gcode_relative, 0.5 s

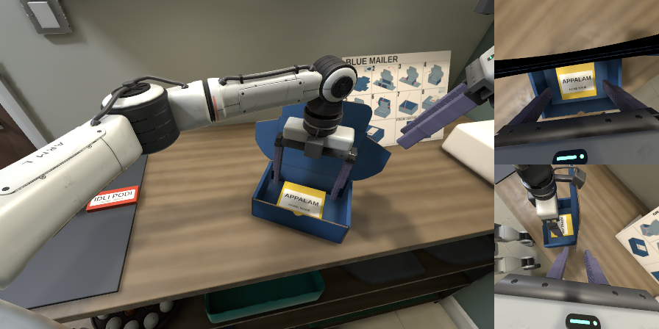R 594 -145 230, 7 41 -91, 96 -28 -5, 39. L 540 23 79, 0 0 -100, -3 -100 0, 128. Base. Head 20 42. Camera 149 28 476, 70 26 -67, 34 -94 0

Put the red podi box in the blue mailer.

T2 G91 G1 X-11.7 Y120.6 Z39.4 A0.2 B-0.1 C-6.4 S79.6
